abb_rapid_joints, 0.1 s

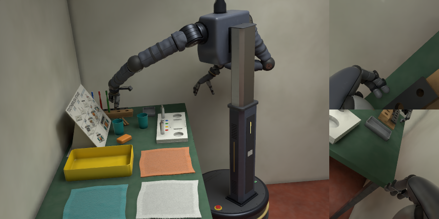R joints -21 29 -40 132 4 -60 4, 248 -60 79, 0 0 -100, 71 70 0, 96, tips 15 -12 123, 21 106 124, 4 106 125, -13 107 122, -28 104 102. L joints 55 51 -88 56 117 -23 -62, 607 413 41, 11 14 -98, -78 62 0, 48, tips 14 -15 124, 24 -77 125, 6 -77 125, -10 -41 66, -21 -39 60. Torso joints 833. Base. Camera -1299 1572 906, 71 -59 -38, -66 -75 -7
T_ROB_R: MoveAbsJ [-21.0,29.3,-40.1,132.4,4.1,-60.5,4.5], vmax, fine, tool0;
T_ROB_R: g_MoveTo 96.0;
T_ROB_R: Set_thumb [15.0,-12.0,123.1];
T_ROB_R: Set_index [21.1,105.7,124.2];
T_ROB_R: Set_middle [4.0,106.3,125.3];
T_ROB_R: Set_ring [-12.5,106.7,121.6];
T_ROB_R: Set_little [-28.1,104.4,102.2];
T_ROB_L: MoveAbsJ [54.9,50.9,-87.7,55.7,117.1,-23.3,-61.7], vmax, fine, tool0;
T_ROB_L: g_MoveTo 47.6;
T_ROB_L: Set_thumb [14.1,-14.7,124.0];
T_ROB_L: Set_index [24.0,-77.3,125.2];
T_ROB_L: Set_middle [5.8,-77.2,125.3];
T_ROB_L: Set_ring [-9.6,-40.7,65.7];
T_ROB_L: Set_little [-21.2,-38.9,59.5];
Set_torso [833.2];
Set_base [0.0,0.0,0.0];

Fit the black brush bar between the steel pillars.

T_ROB_R: MoveAbsJ [-20.7,29.1,-40.2,132.2,4.3,-60.7,4.4], vmax, fine, tool0;
T_ROB_L: MoveAbsJ [54.9,49.7,-88.2,54.2,116.8,-22.4,-60.1], vmax, fine, tool0;
T_ROB_L: g_MoveTo 46.5;
T_ROB_L: Set_thumb [15.2,-16.0,125.0];
T_ROB_L: Set_index [23.9,-77.3,125.2];
T_ROB_L: Set_middle [5.8,-77.8,125.3];
T_ROB_L: Set_ring [-9.6,-40.7,65.9];
T_ROB_L: Set_little [-20.9,-38.9,59.5];
